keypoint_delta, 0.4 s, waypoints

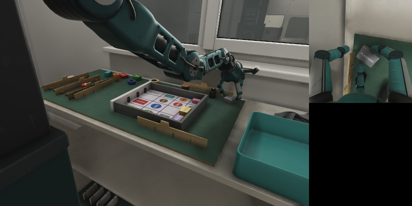R 382 354 852, 32 92 22, -76 39 -52, 62, tips 0 -40 152, 34 20 152, -33 19 152. Base. Camera 407, 0 43 90, 100 -1 0

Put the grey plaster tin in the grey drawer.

R502514500500502500492502496t500500500i500500500m500500500 B500500500
